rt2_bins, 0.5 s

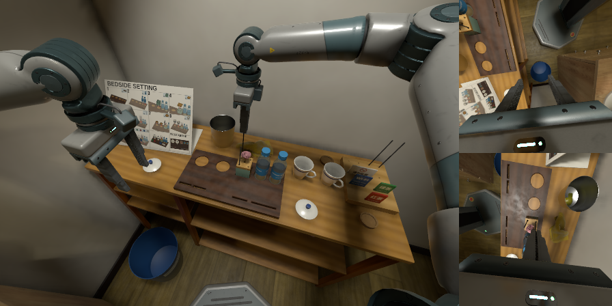R 621 -89 240, 0 0 -100, 93 -36 0, 2. L 420 218 277, 0 0 -100, -93 36 0, 68. Base. Camera 135 -5 654, 67 -5 -74, -7 -100 0

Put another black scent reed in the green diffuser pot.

0 128 128 119 128 128 128 255 128 128 128 128 128 128 120 128 128 128
